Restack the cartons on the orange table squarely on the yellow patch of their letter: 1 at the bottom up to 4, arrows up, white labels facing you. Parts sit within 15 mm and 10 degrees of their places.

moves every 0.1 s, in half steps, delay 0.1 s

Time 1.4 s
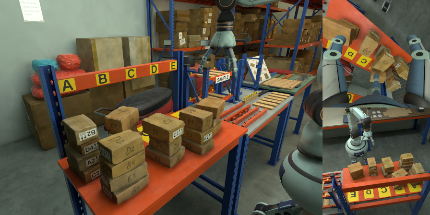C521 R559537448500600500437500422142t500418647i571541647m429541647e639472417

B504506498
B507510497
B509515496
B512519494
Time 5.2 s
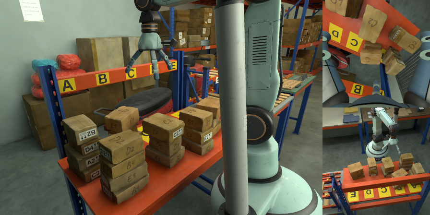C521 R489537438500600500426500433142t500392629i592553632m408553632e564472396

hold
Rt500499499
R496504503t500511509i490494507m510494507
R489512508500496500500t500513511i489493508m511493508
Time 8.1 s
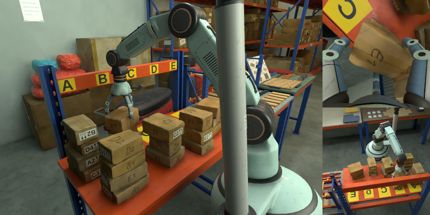C521 R452588465500600500461500408126t500428647i561536647m439536647e519493423

Rt500503500i497498500m503498500
R500500500t500503500i497498500m503498500
Rt500503500i497498500m503498500
Rt500503500i496498500m503498500
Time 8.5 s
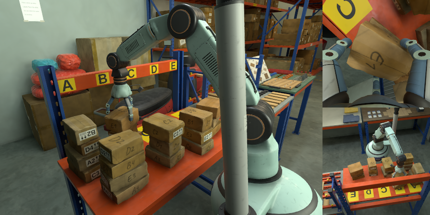C521 R452589465500600500461500408119t500432647i558534647m442533647e519493423

Rt500503500i496498500m504498500
Rt500499500i498499500m502499500
Rt500503501i494496501m507497501
Rt500507501i488494501m512494501
Rt500509501i487493501m513493501
Ri487494501
R504492504500504500500
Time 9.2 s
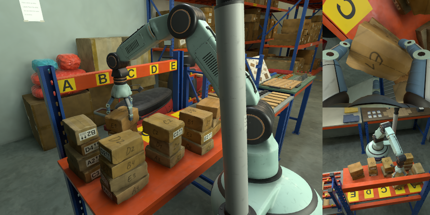C521 R452589465500600500461500408112t500435647i556531647m445531647e519493423

R513484513500508500500
R530480529500518500500
R547478545500530500500
R565480566500542500500
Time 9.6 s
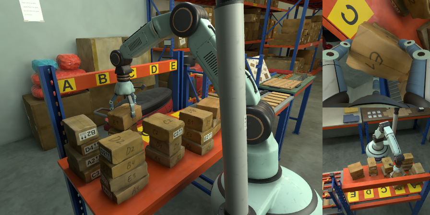C521 R458586471500600500449500414112t500435647i555531647m445531647e523491424

R581488580500552500500
R591496587500556500500
R591502590500558500500
R588510588500558500500
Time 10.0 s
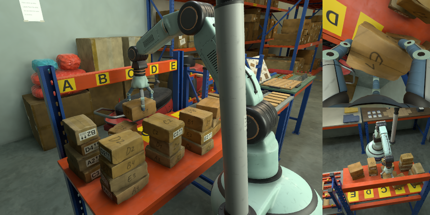C521 R477585490500600500418500442112t500435647i555531647m445531647e530490430

R589520587501556498500
R587528586501554498500
R587536586500554500500
R586540583500554500500
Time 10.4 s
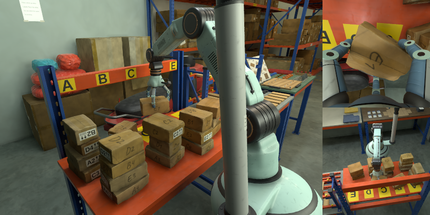C521 R496591509500600499402499481112t500435647i555531647m445531647e535495440

R588542584501556498500
R585542585501556498500
R583540584503554499500
R586542583503554499500
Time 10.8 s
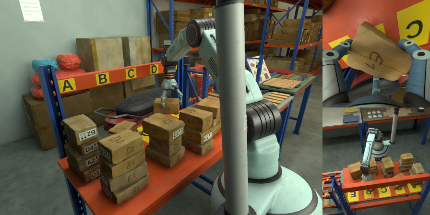C521 R514600528500600499403500523112t500435647i555531647m445531647e540504453

R586542583502554501500
R584544582500552500500
R580546578501550498500i488493501m513495501
R567546567503544499500
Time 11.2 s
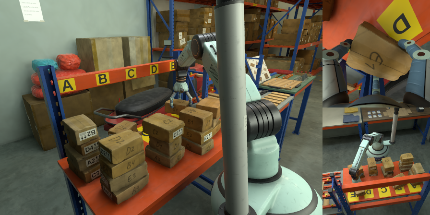C521 R533610546500600499420501560112t500435647i555531647m445531647e547518467

R553542551503534499500
R531532531503520499500
R514524516502510501500
R505512507
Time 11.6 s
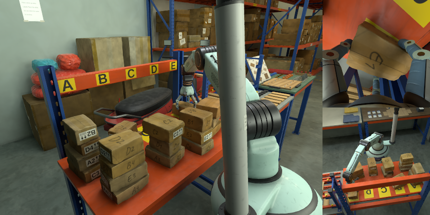C521 R541618554500600499432500573112t500435647i556531647m445532647e551529473

hold
hold
hold
hold
R498504499
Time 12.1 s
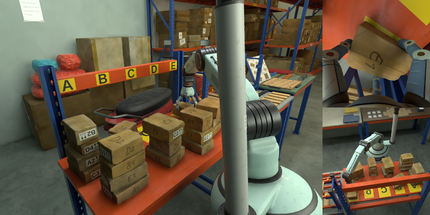C521 R541619555500600500432500573112t500435647i556531647m445532647e551529473

R499508502
R499510502i487495501m512493501
R499508502
R499504502
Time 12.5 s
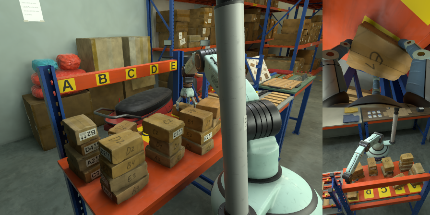C521 R541621555500600500432500573112t500435647i555531647m445531647e551531474

hold
hold
R500502500t500506501i490496501m509496501
R500498500t500502500i497499500m503498500
R500486500t500499500i501500500m499500500
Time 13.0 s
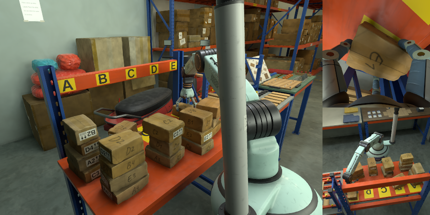C521 R540621555500600500432500573112t500435647i556532647m444532647e551531474

R498470499500498500500t500497500i503501500m497501500
R493450492500494500500t500495500i504502500m496503500
R484440483500490500500t500492500i507505500m493506500
R466440465500480500500i505504500m494506500
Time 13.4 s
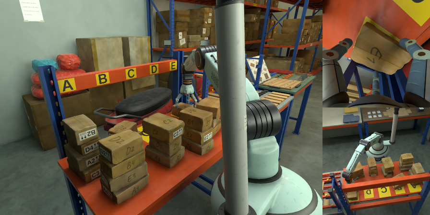C521 R539611553500600500429500570124t500429647i561534647m439535647e550525471

R450448448500468500500t500497499m497503499
R433462433500458500500
R421476421498452499500m501499500
R417482416498448499500
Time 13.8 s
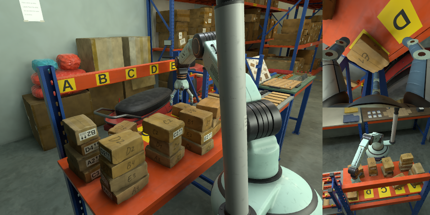C521 R525603539500600501411500546131t500427647i563536647m436537646e544510460

R415482415498446499500
R417482416500448500500
R416484413499446502500
R416484413497446501500
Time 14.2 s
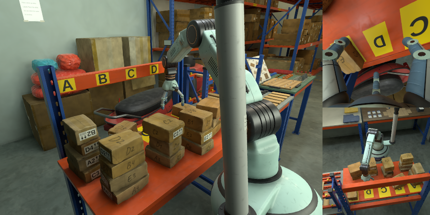C521 R507599520500600501400500507131t500426646i563536647m437537647e537499447

R415484415498448499500
R415484415498448499500
R417484416497448501500
R416484413499446502500
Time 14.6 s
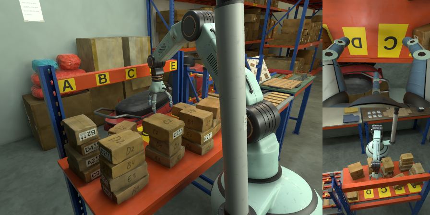C521 R488595501500600500406501467131t500426646i563536647m437537647e531494437

R416484413499446502500
R415484415497448501500
R415488415498448499500
R417492416500448500500
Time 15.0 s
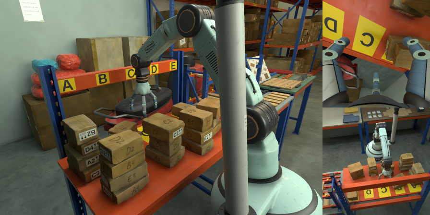C521 R470592482501600500427501432131t500426646i563536647m437537647e526492429

R420496418499450502500
R432504430499458502500
R444510446499466502500
R464514464497478501500
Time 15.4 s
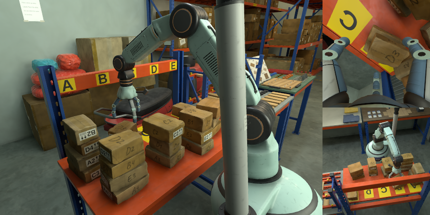C521 R455593466500600501453501412131t500426646i563536647m437537647e520493423

R483514480497488501500
R493508492
hold
R500500500500500500500
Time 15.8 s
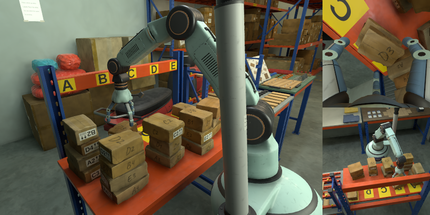C521 R452595463500600500458500409131t500426646i563536647m437537647e518494423

hold
R500502500t500505500i497498500m504498500
R500512500500502500500
R498526499500504500500t500504500i497498500m504498500
R498540499500504500500t500502500i497498500m504498500
R499546497t500502500i497498500m504497500
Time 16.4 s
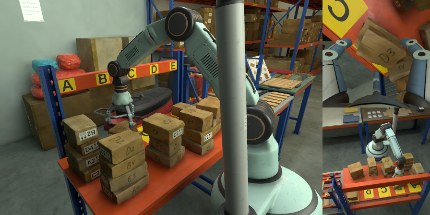C521 R452600463500600500456500410120t500432647i560534647m441534647e516496424

R500540500t500502500i497498500m504497500
R500530500t500503500i497498500m504497500
R500516500t500503500i497498500m504498500
Rt500503500i497498500m504498500
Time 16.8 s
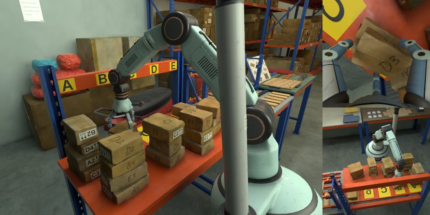C521 R452607463500600500456500410111t500435647i556532647m446531647e514498425

Rt500503500i497498500m504498500
Rt500503500i496498500m504498500
Rt500504500m504497500
Rt500499500i496498500m504497500
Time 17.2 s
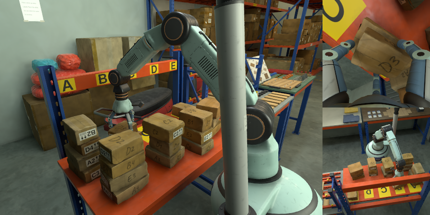C521 R452607463500600500456500410101t500440646i552529647m451528647e514498425

Ri496498500m504497500
Rm501500500
Rt500504500m504498500
Rt500509500i492496500m508496500
Rt500511500i488494499m513493499
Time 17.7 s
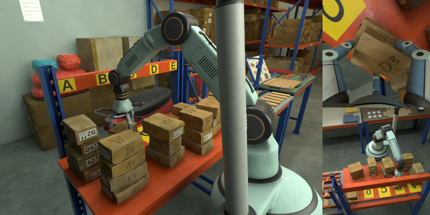C521 R452607463500600500456500410097t500441647i550528647m453526647e514498425

Ri488494500
R502498501
R504486502
R508470502
R519446507500502500500
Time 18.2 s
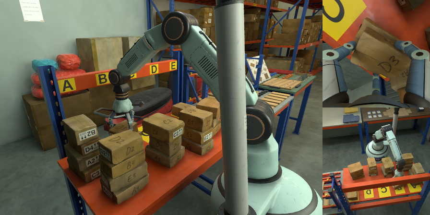C521 R452605463500600500456500410095t500442647i549527647m453526647e516496425

R531426513m512495499
R547410519
R558404522
R570412526
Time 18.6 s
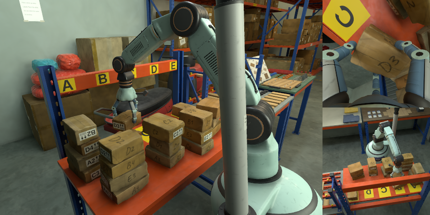C521 R461588467500600500455500411095t500442647i549527647m454526647e527488421

R580426528
R590450534501502498500
R601470539
R608486543498502499500
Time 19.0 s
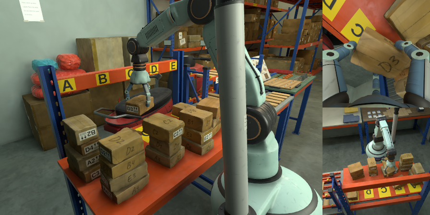C521 R479574474499600500454500411095t500442647i549527647m454526646e540481417

R612496544498502499500
R616500544
R615500544501502498500
R616500544
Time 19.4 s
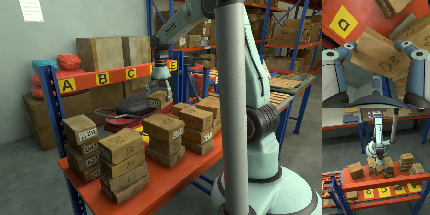C521 R504573483499600499453499412095t500442647i549527647m454526646e548478416

R616500544501502498500
R616500544
R616500544501502498500
R616500544
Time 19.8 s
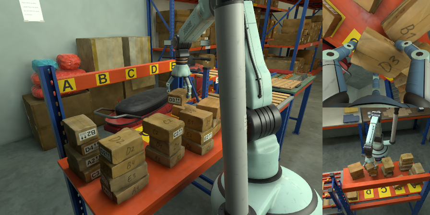C521 R529573493499600500452499412095t500442647i549527647m454526646e553477417

R616502544501502498500
R615504544
R608508543499502497500
R591518536
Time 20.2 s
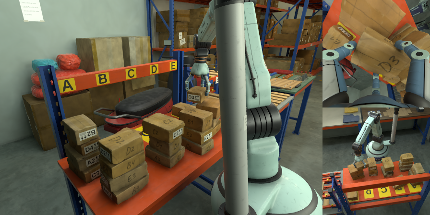C521 R554573503499600500451499413095t500442647i549527647m454526646e557479424

R571526528501502498500
R545530518
R522528509
R507520504i488496499
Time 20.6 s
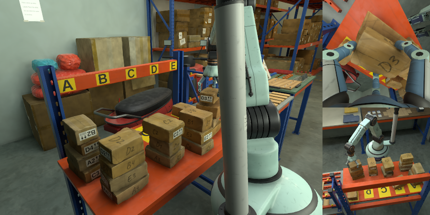C521 R568579508499600500450499413095t500442647i549527647m454526646e560482430

R502512501
hold
hold
hold
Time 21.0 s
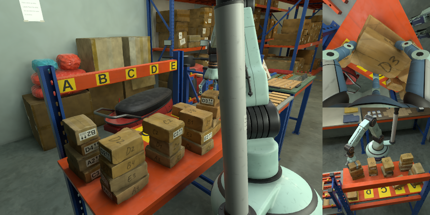C521 R568581508500600500450500413095t500443646i549528647m454526646e560482431

Rt500503500i494498500m506498500
R500498500t500499500i500500501m500500501
R500486500t500498500i502501500m498501500
R498470499t500496500i503502500m497502500
R488452496t500491500i508505500m489507500
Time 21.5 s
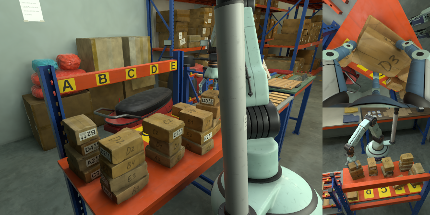C521 R568578508500600500450500413100t500440646i552529647m451527647e560481429

R473444491t500479500i519511500m480513500
R451448482500498500500t500479499i521513498m477514498
R427458475i514509497
R405478466500498500500t500493498
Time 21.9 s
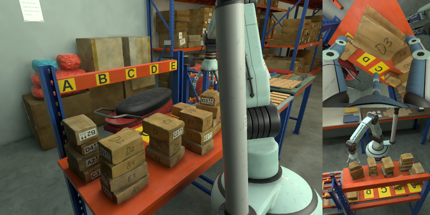C521 R558567505500600500451500413142t500418646i573542646m428541646e557479422

R389496458t500495499
R382506455499498502500t500497499
R383510457499496502500t500500499
R383512457t500501500
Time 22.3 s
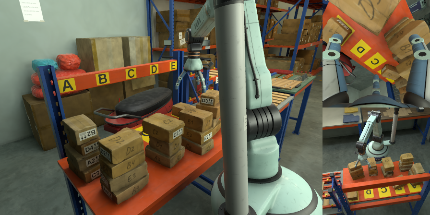C521 R533568495501600500452501412142t500414645i574543645m426542645e553477416

R383514457499498502500t500501500
R381516456499498502500
R383516457499498502500
R380516458499496502500
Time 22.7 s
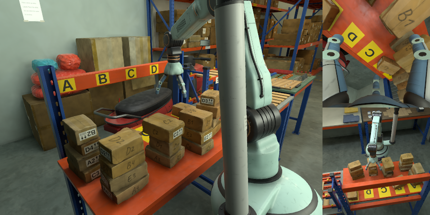C521 R508571485501600500454501411142t500415645i574543645m426542645e548478415

R380516458
R381518456499498502500
R381518456499498502500
R385518458
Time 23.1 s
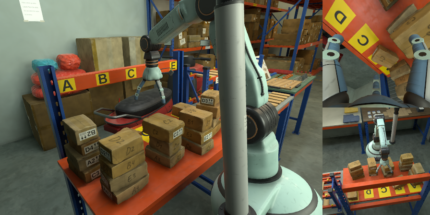C521 R482574475501600500456501410142t500415645i574543645m426542645e539482418

R386524459501498503500
R400540464
R419558471499498502500
R439580479
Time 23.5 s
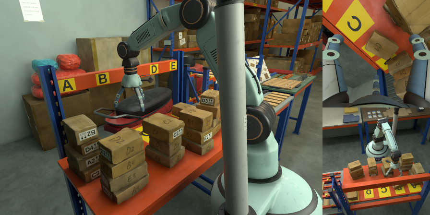C521 R460582467501600500457501410142t500415645i574543645m426542645e526488421

R456598485499498502500
R471600490
R481592493
R491566496
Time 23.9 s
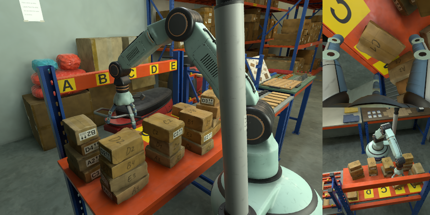C521 R453603465501600500458500409142t500415645i574543645m426542645e516497425

R496540498
R498518499
hold
hold
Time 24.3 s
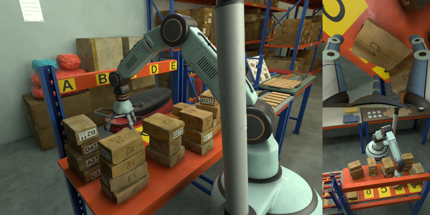C521 R452608464500600500458500409142t500415645i574543645m426542645e514499426

hold
R500512500500502500500t500506502i496498502m507496501
R501526498500506500500
R501540498500506500500i496498502m504498501
R498546499i496498501m505497501
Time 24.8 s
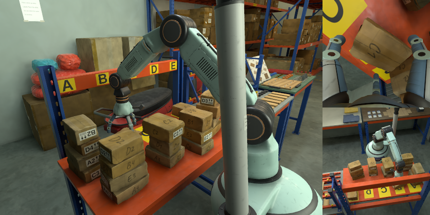C521 R452612464500600500455500411142t500420646i571541646m432539646e512501427

R498542499500502500500t500502500i495497500m505497500
R500530500t500504500
Rt500504500i496498500m504498500
R500504500t500504500i496497500m504498500
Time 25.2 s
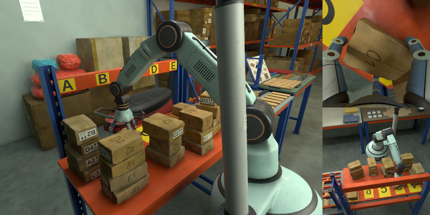C521 R452620464500600500454500411134t500424647i566538647m437536647e510504429

R500500500t500503500i496497500m504498500
Rt500503500i496497500m500501500
Rt500500501i498499501m502499501
Rt500504502i493496502m508496502
Rt500508502i487493503m514492502
Rt500510502i486492503m515491502
